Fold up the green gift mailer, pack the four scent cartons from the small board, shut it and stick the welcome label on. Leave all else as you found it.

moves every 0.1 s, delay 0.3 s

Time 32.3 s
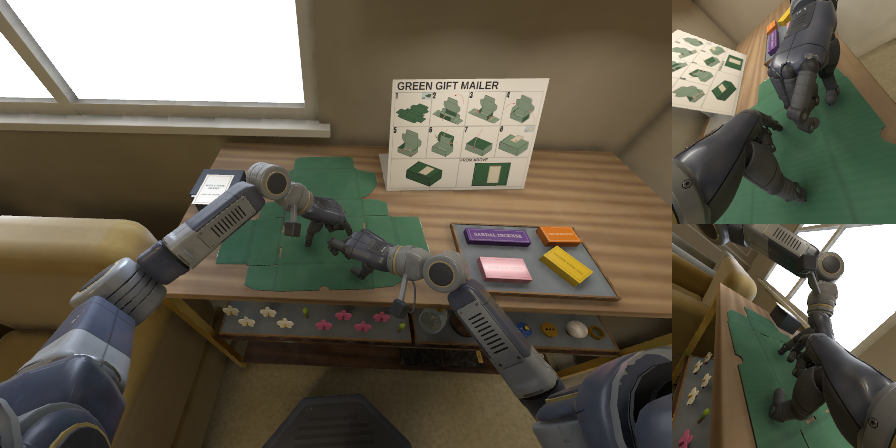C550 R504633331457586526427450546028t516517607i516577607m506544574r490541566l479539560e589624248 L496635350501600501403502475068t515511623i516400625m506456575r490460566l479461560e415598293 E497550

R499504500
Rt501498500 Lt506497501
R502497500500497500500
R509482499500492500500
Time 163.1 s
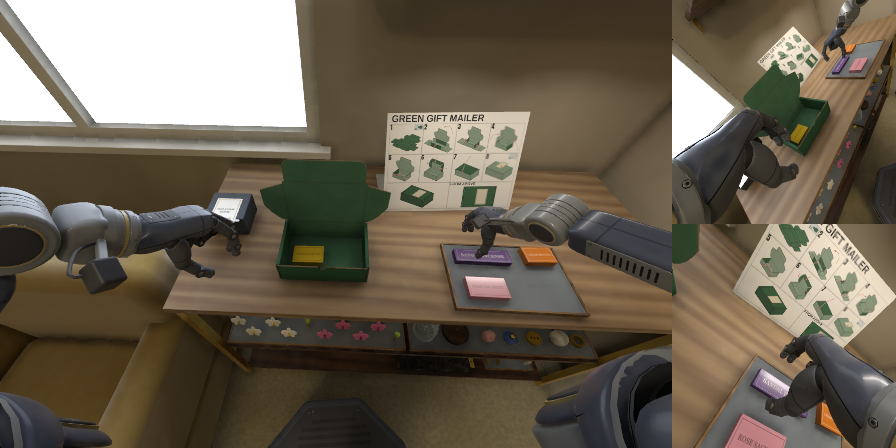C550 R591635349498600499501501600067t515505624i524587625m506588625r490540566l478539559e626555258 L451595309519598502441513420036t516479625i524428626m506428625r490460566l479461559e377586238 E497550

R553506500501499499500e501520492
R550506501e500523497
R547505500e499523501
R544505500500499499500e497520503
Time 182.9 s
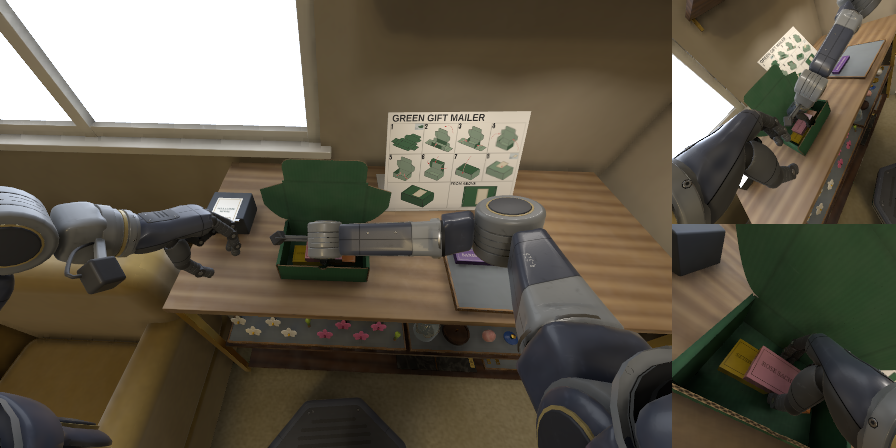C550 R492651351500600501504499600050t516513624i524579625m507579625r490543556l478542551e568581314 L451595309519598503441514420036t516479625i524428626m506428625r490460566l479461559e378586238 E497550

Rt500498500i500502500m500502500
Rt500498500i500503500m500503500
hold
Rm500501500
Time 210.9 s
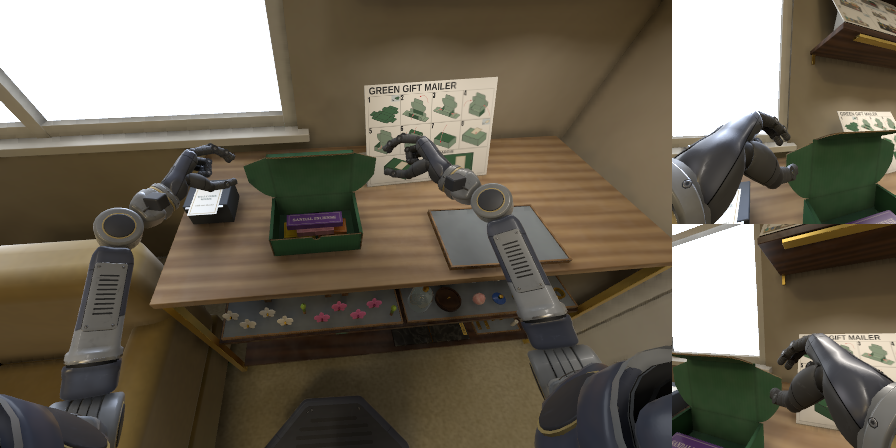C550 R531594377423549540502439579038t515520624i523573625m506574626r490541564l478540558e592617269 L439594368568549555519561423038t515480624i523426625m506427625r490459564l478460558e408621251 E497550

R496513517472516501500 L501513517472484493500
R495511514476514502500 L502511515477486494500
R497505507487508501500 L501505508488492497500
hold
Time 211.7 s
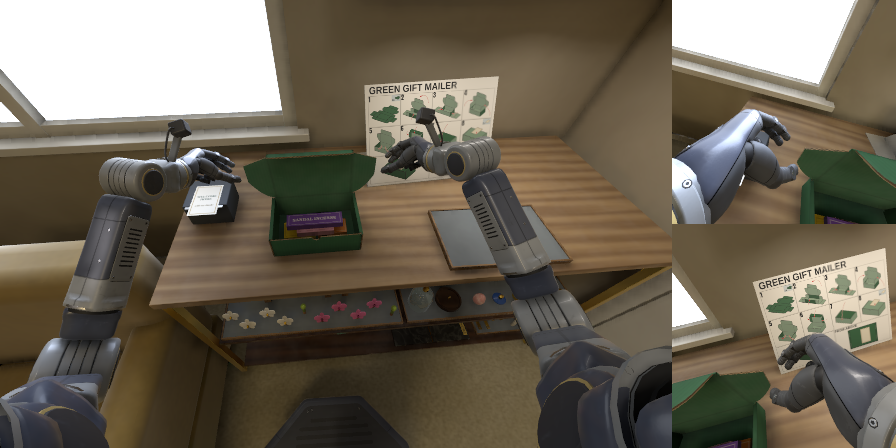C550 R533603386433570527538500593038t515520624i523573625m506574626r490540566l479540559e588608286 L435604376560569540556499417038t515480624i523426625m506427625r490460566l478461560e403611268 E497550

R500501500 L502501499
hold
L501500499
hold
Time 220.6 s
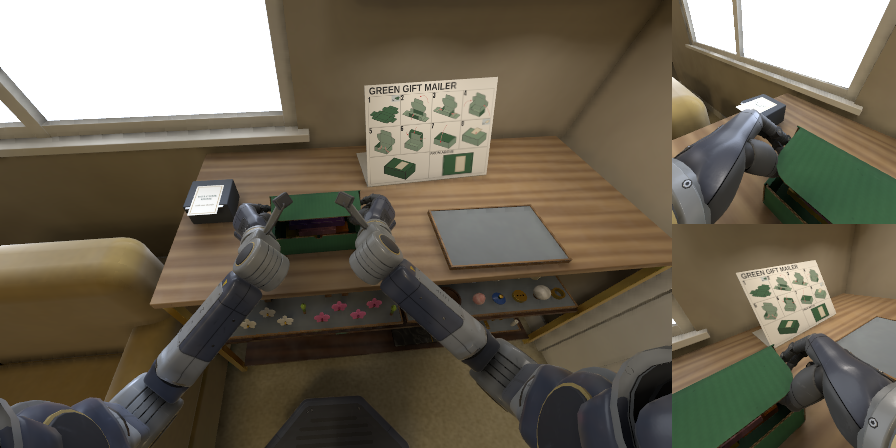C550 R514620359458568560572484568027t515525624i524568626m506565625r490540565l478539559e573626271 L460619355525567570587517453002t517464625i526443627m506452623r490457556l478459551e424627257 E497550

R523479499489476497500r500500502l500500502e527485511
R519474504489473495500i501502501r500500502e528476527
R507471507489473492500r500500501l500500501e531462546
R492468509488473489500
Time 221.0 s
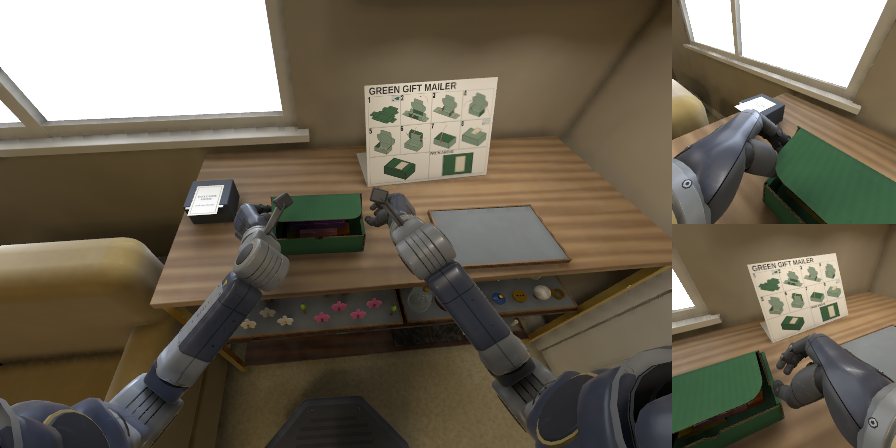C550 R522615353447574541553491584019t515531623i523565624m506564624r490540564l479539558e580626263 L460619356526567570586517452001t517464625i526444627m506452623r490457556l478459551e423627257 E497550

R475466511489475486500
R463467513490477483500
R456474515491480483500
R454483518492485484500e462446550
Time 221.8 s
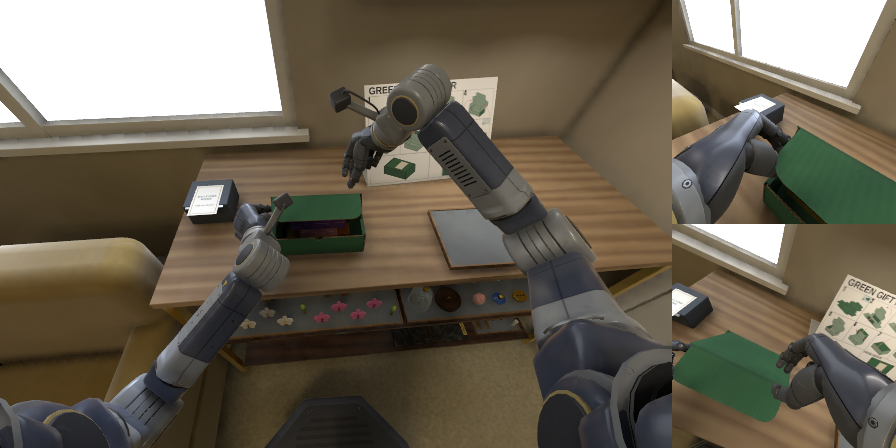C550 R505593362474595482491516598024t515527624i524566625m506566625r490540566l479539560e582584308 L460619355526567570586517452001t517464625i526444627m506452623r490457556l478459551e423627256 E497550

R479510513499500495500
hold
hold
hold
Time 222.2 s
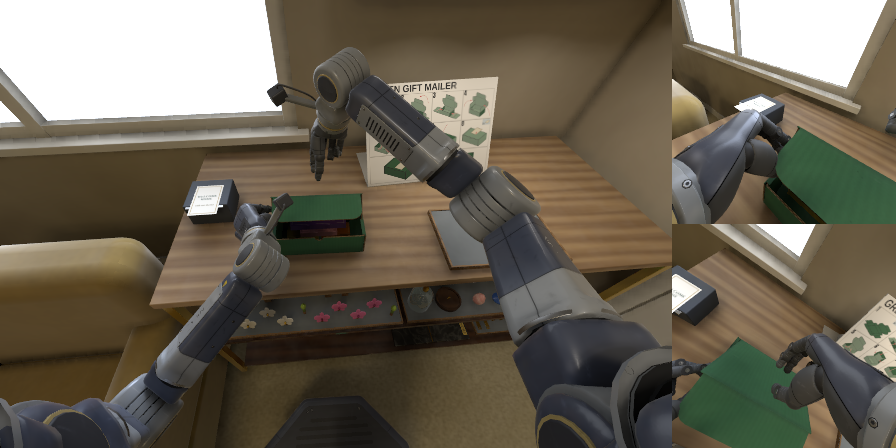C550 R488598372489596474489525596024t515527624i524566625m506566625r490540566l479539560e559571317 L461619355526567570586517452002t517464625i526444627m506452623r490457556l478459551e424627256 E497550

hold
R501502494500501500500t500498500i500502500m500502500
R503504489499501500500t500489500i500511500m500511500
R505504487499501500500t500481500i500519500m500519500
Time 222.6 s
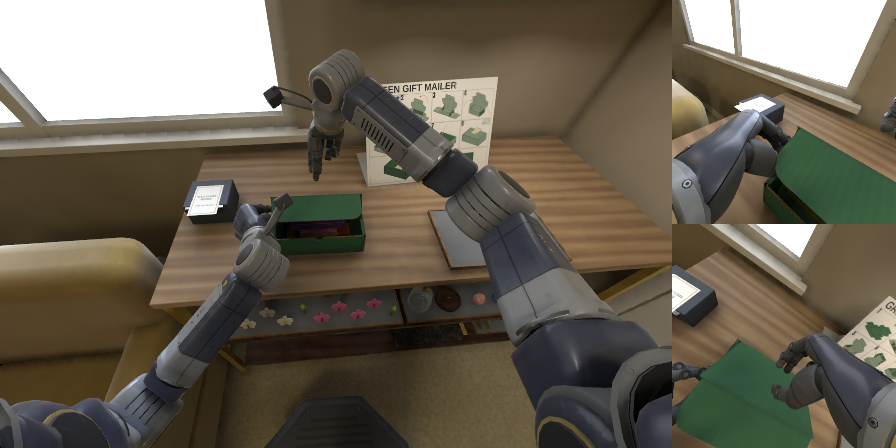C550 R488599372489596475489524596024t515527624i524566625m506566625r490540566l479539560e557571318 L460619355526567570586517452002t517464625i526444627m506452623r490457556l478459551e423627256 E497550

R505504487499501500500t500481500i500519500m500519500
R504504487499501500500
R504504487499502500500
R504504487
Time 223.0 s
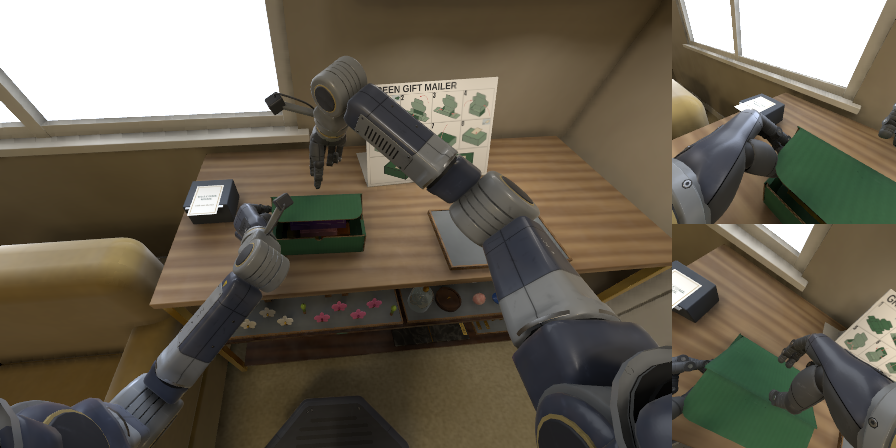C550 R489600368489596474491525596052t515514624i524581625m506581625r490540566l479539560e559573317 L461619355526567570586517452002t517464625i526444627m506452623r490457556l478459551e424627256 E497550

R504505487498501500500
R503507488499501500500
R502509488501500500500
R502510488502500500500
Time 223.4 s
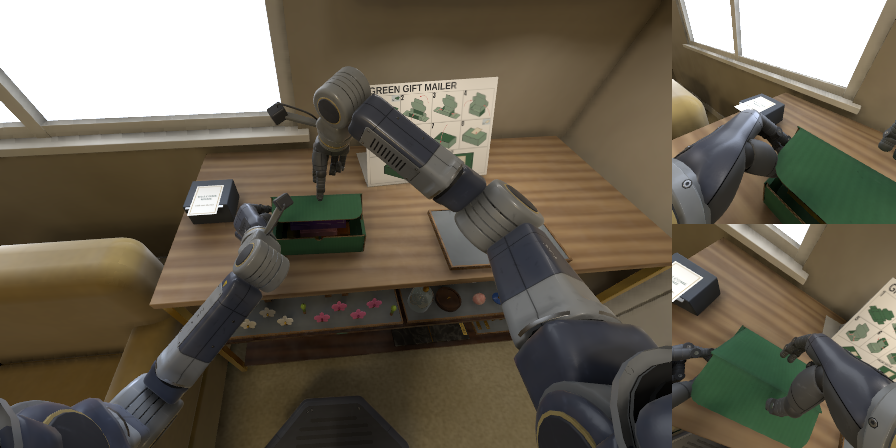C550 R490603362488596473493526596068t515505624i524588625m506588625r490540566l479539560e562576316 L461619355526567570586517452002t517464625i526444627m506452623r490457556l478459551e424627256 E497550

R501509489502500500500e507506497
R501505493
hold
Rm500498501
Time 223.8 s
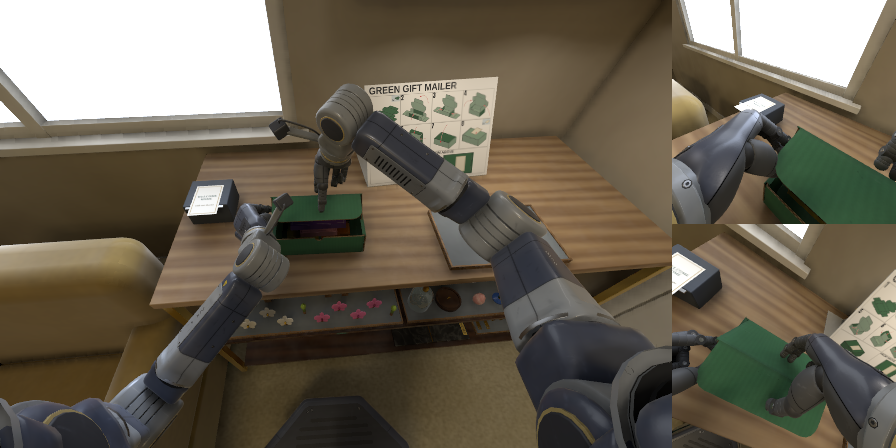C550 R491606358488596474493525597068t515505624i524588625m506588625r490540566l479539560e565581314 L461619355526567570586517452002t517464625i526444627m506452623r490457556l478459551e424627256 E497550

R500502499
Rm500497501 Lt498489497i496512496
Lt499496499i499504499
R500502498 Lt500501500i500499500m500499500
Lt500502500i500498500m500497500
Lt500503500i500497500m500496500
Rm500497500 Lt500503499i501492501m500495500
Lt499509499i500486499m500488502r500502503l500500503
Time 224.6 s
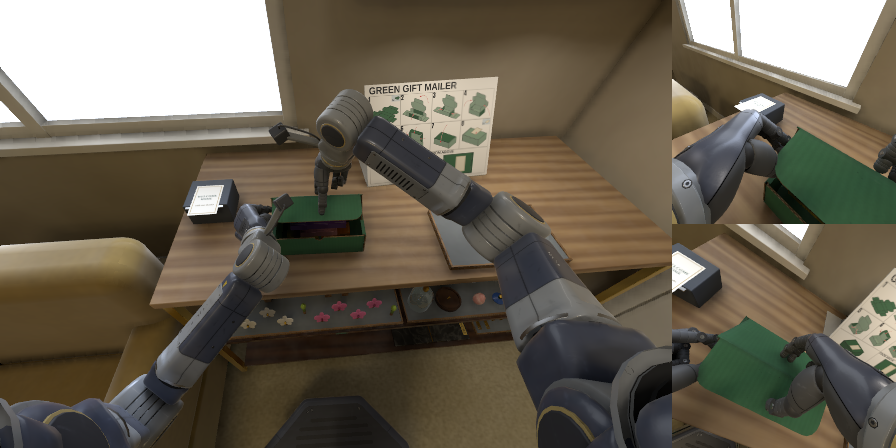C550 R491607357488596476493523597069t515505624i524588625m506589625r490540566l479539560e566581314 L461619355526567569586517452004t517466626i526443627m506452623r490457556l478459551e424627256 E497550

Rm500497501 Lt498509499i500484498m500488502r500503504l500501503
Lt498508499i498493497m500491502r500502506l501502506
Li499501498m500496501l500501503
Lt499502499
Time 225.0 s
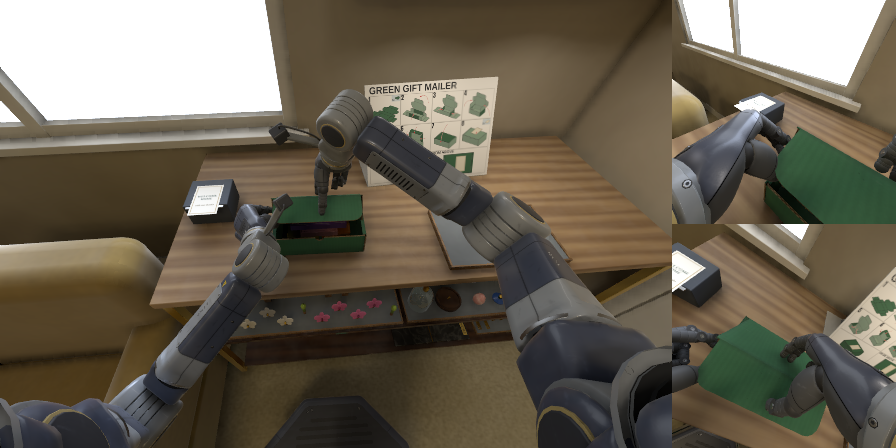C550 R492607357488596476493523597068t515505624i524588625m506589625r490540566l479539560e567581314 L461620355526568569586516451014t517470625i526438628m506444623r490457557l478459551e424627256 E497550

Rm500498500 Lm500499500r500500502l500500502
L501500497t500499500r500500502
L496500487i499501500r500500502
L489499478499502501500t501498500r500500502l500500501
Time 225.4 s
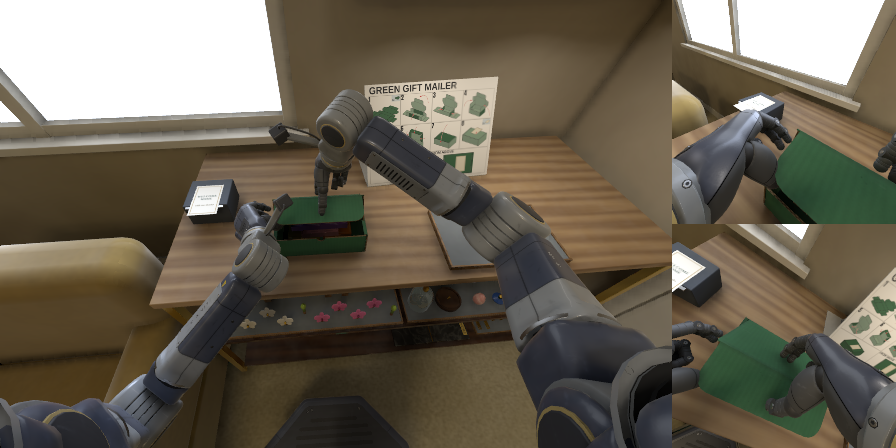C550 R491607357488596476493524597068t515505624i524588625m506588626r490540566l479539560e567581314 L461620355526568569586516451028t514477624i524433625m506435625r490460563l478460556e424627256 E497550

Rm500499500 L483496478497508500500t501496500e504506464
L479494484496514500500t500495500l501500501
L478494491495519500500t500496501e487497480
L478493497494523499500e470489493
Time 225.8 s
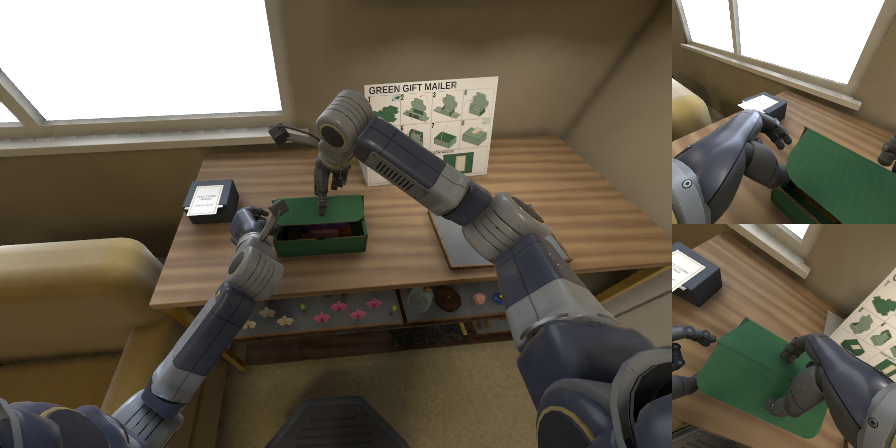C550 R491607357488596475493524597068t515505624i524588625m506587626r490540566l479539560e566581314 L459620350527569568585516450028t515478624i523434625m506435625r490460565l478460558e426630248 E497550

Rm500500499 L478492501494526500500e451478504
R500501499501500500500 L480493504494528502500e450474510
R500501498 L483493509494530503500e453469517
R501501497502500500500m500501500 L490492516497531505500e455463527
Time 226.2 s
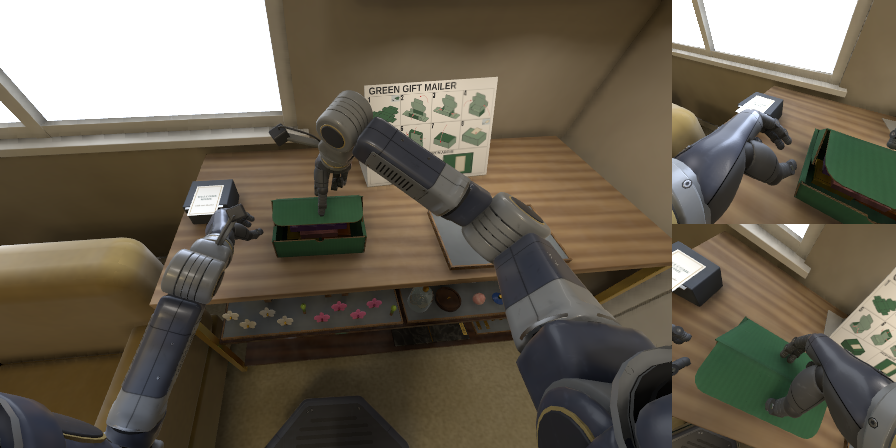C550 R491608357488596475493524597068t515505624i524588625m506587625r490540566l479539560e566581314 L450617346544573553568511428023t515473624i523435625m506435625r490460566l479460559e419628239 E497550

R501502497503500501500m500501501 L496493523499531508500
R501503496503500501500 L501494528501532510500
R502504496504500500500 L505494531502532510500
R502505495504500500500 L507495533503532511500
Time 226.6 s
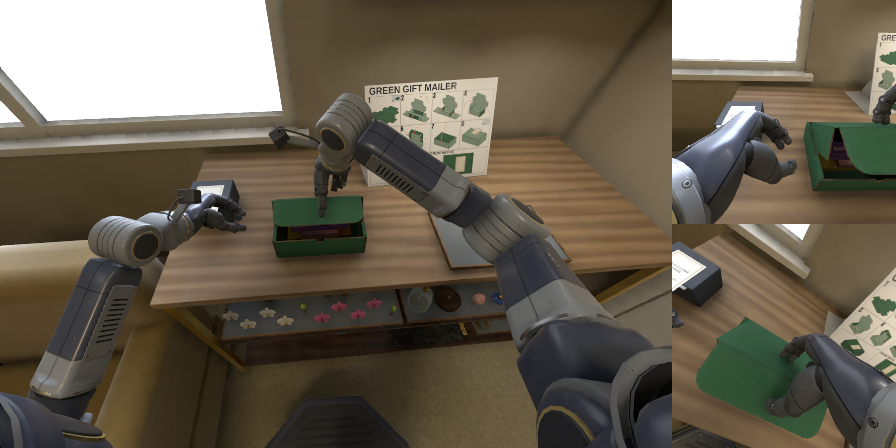C550 R491608357488597477493522597068t515505624i524588625m506588625r490540566l479539560e567582314 L443615349557579524530507405022t515472625i523435625m506435625r490460566l479460559e399615246 E497550

R501504495504500500500m500499500 L509496533504533511500
R501504495503500500500 L513497532506533511500
R501504496503500501500m500498500 L519499530508531511500
R501504496504500501500 L526502527511529510500e528477544
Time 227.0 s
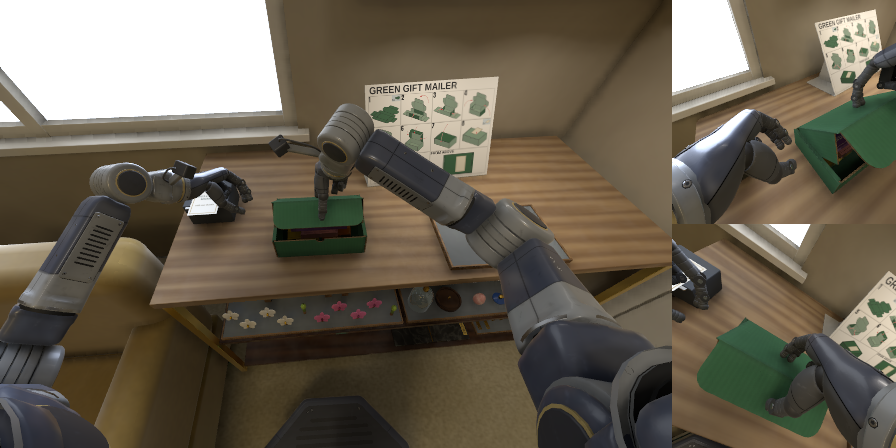C550 R492609355488598483493516598069t515505624i524588625m506589625r490540566l479539560e569584312 L444613361549587499481509402022t515472625i523435625m506435625r490460566l479460559e391598267 E497550

R501504496504500500500 L533505525513527509500e532481538
R501505495503500500500 L540509523516526508500e536488534
R501504496503500500500 L545512522518526507500e540492530
R501504496503500500500 L545513521518525507500e543492527
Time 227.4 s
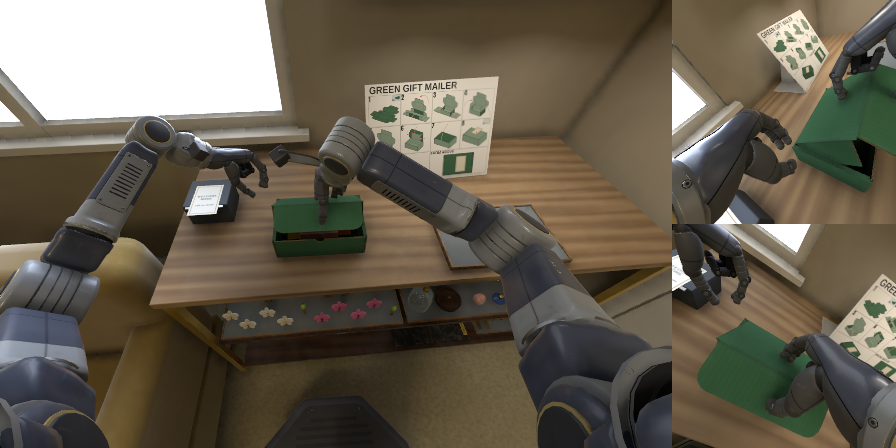C550 R491610354487598488493512599069t515505624i524588625m506589625r490540566l479539560e571586311 L449613373533594489441511420022t515472625i523435625m506435625r490460566l479460559e400586288 E497550

R501504497503500500500m500498500 L541514519516522506500e544491523
R501503497 L531520512512516504500e535496515
R501502498501500500500 L519527505508510503500
L508532500
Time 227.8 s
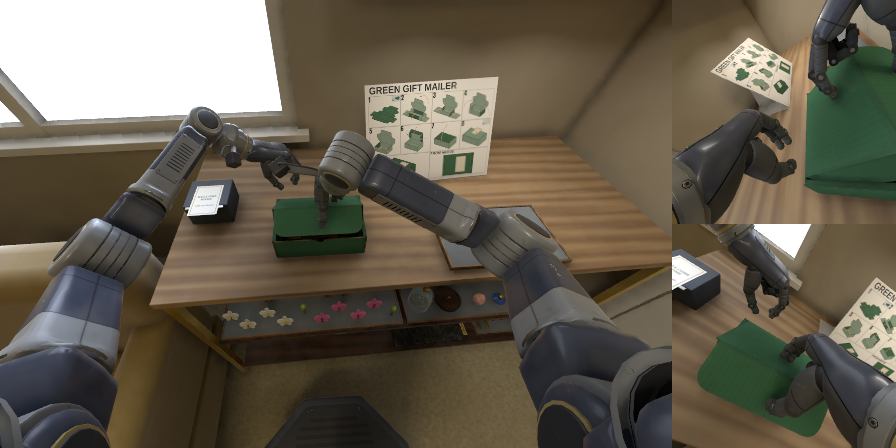C550 R491612353487599494493505600069t515505624i524588625m507589625r490540566l479539560e572588310 L469619385518598503411518458022t515472625i523435625m506435625r490460566l479460559e417582302 E497550

L502530495502501500500
Rt499501500m499498500 L500521490
Rm499498501 L500510489
L501503493
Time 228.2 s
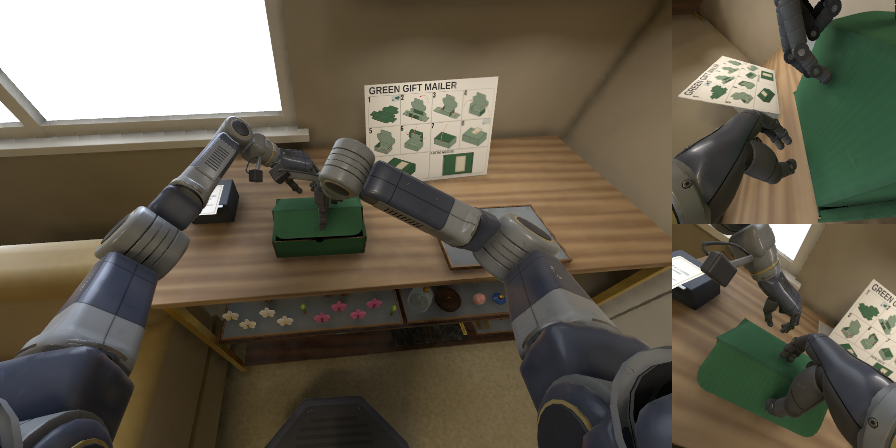C550 R491613353487599496492503600069t515505624i524588625m507589625r490540566l479539560e572588309 L478630390515598512405518476022t515472625i523435625m506435625r490460566l479460559e428583305 E497550

Rt499501501
Rm499498500
Rt500501500 L500499498
Rt500498500
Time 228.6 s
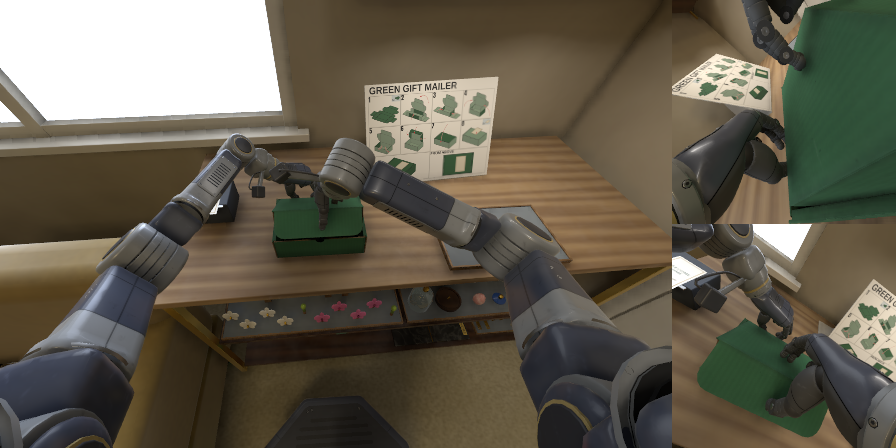C550 R492613353487599496492503600069t515505624i524588625m506589626r490540566l479539560e572588309 L478636387515598513405518476022t515472625i523435625m506435625r490460566l479460559e426588303 E497550

Rt500502500i500497500m500497500
Rt501506500i499496500m500496499r500500498l500500498
Rr500500497
Rl501500497 L501499498
Rt500502500m500497500r500500497
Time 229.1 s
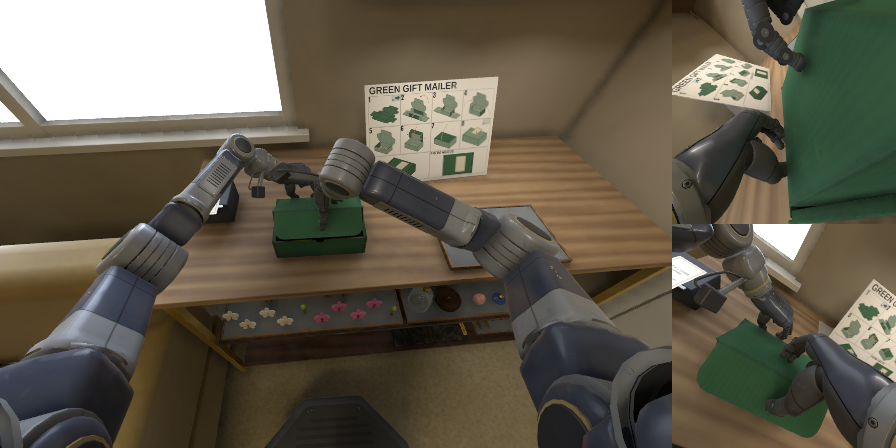C550 R491613353487599496492503600069t515504625i524588625m506588626r490540566l479539560e572588309 L478636386515598513405518476022t515472625i523435625m506435625r490460566l479460559e425588303 E497550

Rt500500501m500498500r500500497l501500498
Rt500499500i500501500l500500498
Rt500498500m500499500r499501499l500501499 Lt501499499
Rr499501501 L500499498
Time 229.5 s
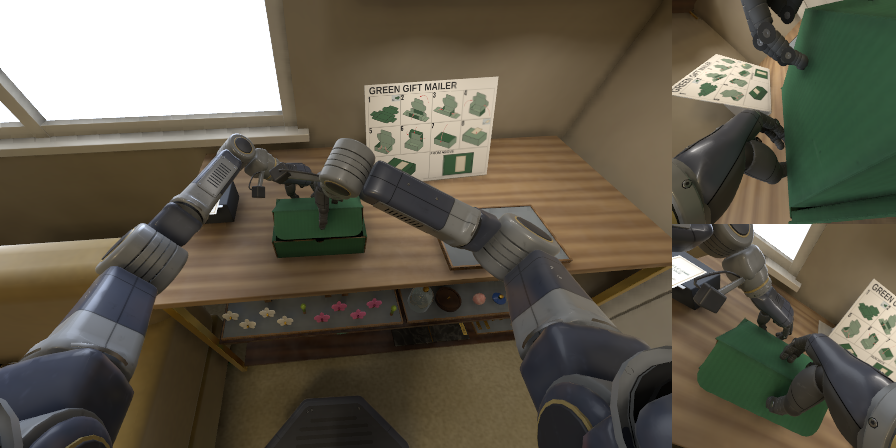C550 R492613353487599496492503600063t515508625i523585625m506588625r491540563l479539557e572588309 L478636386515598513405518476022t515472625i523435625m506435625r490460566l479460559e425588302 E497550

R501501496501500501500t500504500i500499500m500497500l500500501 L501499496
R501501493503500501500r500500502 L501499493t501500500
R500502494507500500500 L501499494
R500503498510500500500l500500501
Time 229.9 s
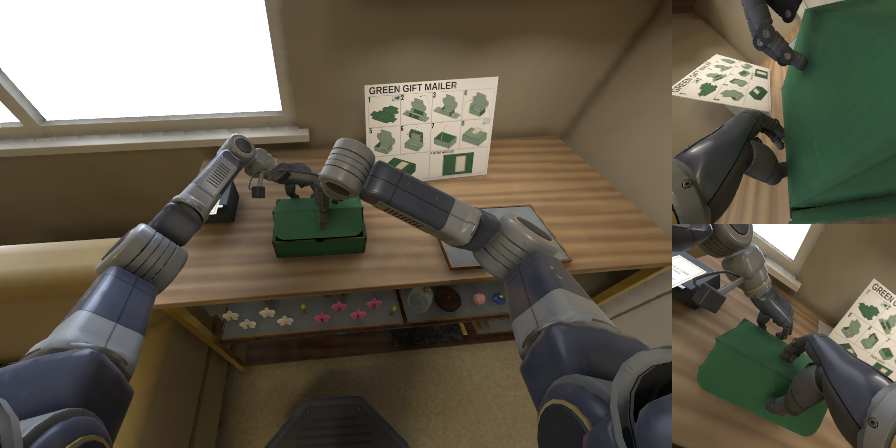C550 R492613353487599496493503600065t515506625i523585625m507587625r490541561l479540555e572588309 L478636386515598513405518476021t515471624i523435625m506435625r490460566l479460559e425588302 E497550

R500504501511500501500t500505500i500496500m500494500 L501499498
R500504502513500501500t501506500
R500504502515500501500i500496500m500496500e509509492 Lt502500501
R500504501516500501500t501507500i500497500m500496500e509508492
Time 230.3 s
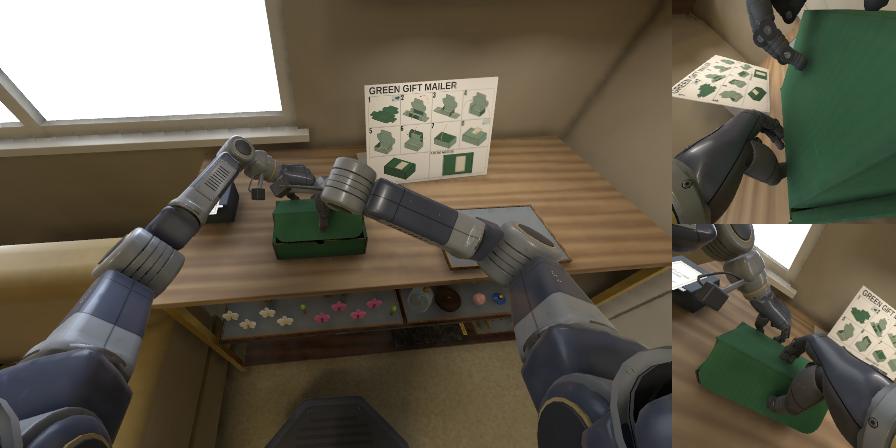C550 R492614352486599507492492599061t515509625i523584625m507585625r490541562l478540556e574591308 L478636385515598513405518476022t515471624i523435625m506435625r490460566l479460559e424589301 E497550

R500504500516500502500i500496500m500496500e508510491 Lt502500501
R500505500515500502500t500506499i500496500m500496500
R500504500511500501500t500505499
hold
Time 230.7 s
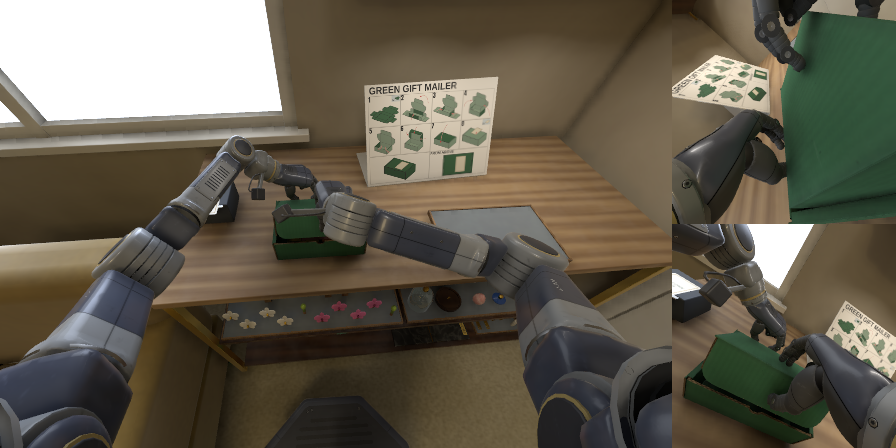C550 R491616353485596525492473596053t515512625i523580625m507580625r490541563l478540557e577594305 L478636385515598513405518476023t514472625i523435625m506435625r490460566l479460559e424589301 E497550

hold
Lt503498499
R500499499500500500500 L500499499
Rl501500499
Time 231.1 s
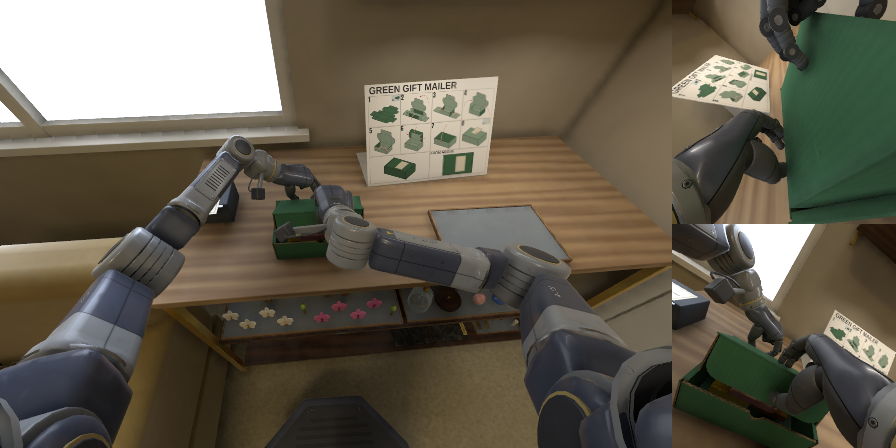C550 R491617354483590539493459591045t515516624i523576625m507577625r490541563l478540557e579598302 L478636385515598513405518476023t514473625i523435625m506435625r490460566l479460559e424589302 E497550

Rt501506500i500496500m500495500r500500499
hold
Rm500496499
R500501500502500500500
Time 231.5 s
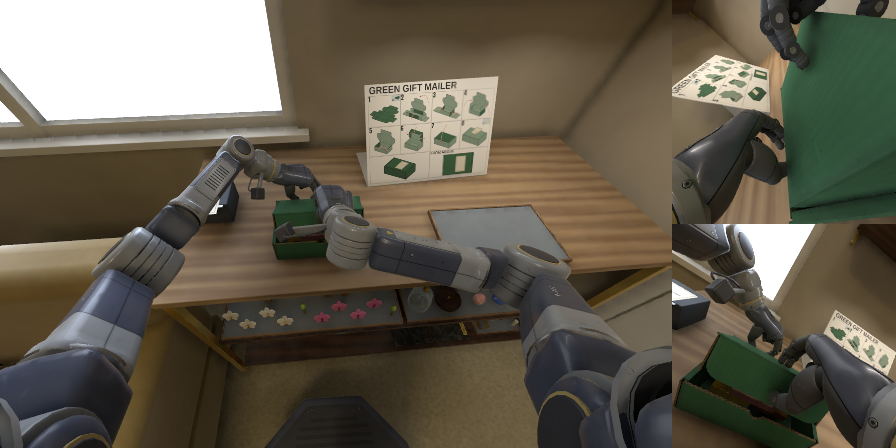C550 R491616353483591539493460591045t515516624i523576625m507577625r490541563l479540556e579598302 L478636385515598513405518476021t515471624i523435625m506435625r490460566l479460559e424589302 E497550

R500503501505500500500 L501500499
R501505501508500501500r500501498l500500499 L501501499500499501500
R501509499508501501500t500504500l500501498
R501512496507501501500t500502500i501500500m500499500r500501498
